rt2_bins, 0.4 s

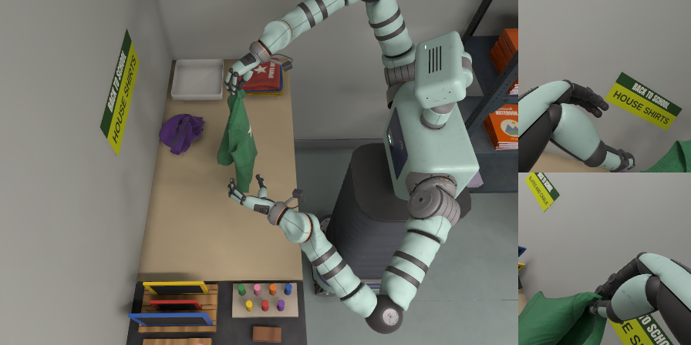R 578 -85 1332, 38 26 -89, 72 51 46, 0, tips 11 32 105, 18 40 105, 3 39 106. L 541 157 1241, 31 -94 -14, -94 -29 -15, 60, tips 13 -2 105, 18 -75 105, 3 -76 106. Base. Camera 491 667 2129, 1 -52 -86, -100 0 -1

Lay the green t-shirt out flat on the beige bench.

0 128 128 129 128 128 128 255 128 128 128 128 128 128 128 128 128 128 130 128 128 128 128 65 128 128 128 128 128 128 128 128 128 128 128 128
